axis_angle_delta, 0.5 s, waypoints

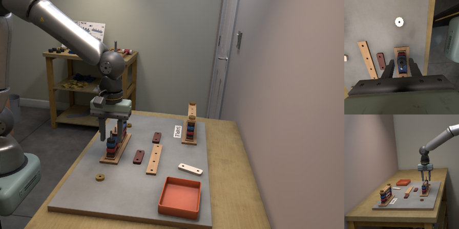R 8 -386 96, 0 0 -100, 2 100 0, 40. Base. Camera -752 -579 501, 93 2 -38, 5 -99 8

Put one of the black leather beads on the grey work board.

position: 0.0 0.0 -0.1; rotation: 0.90 0.43 0.03 0.4; gripper: 2.3
base: 0.0 0.0 0.0
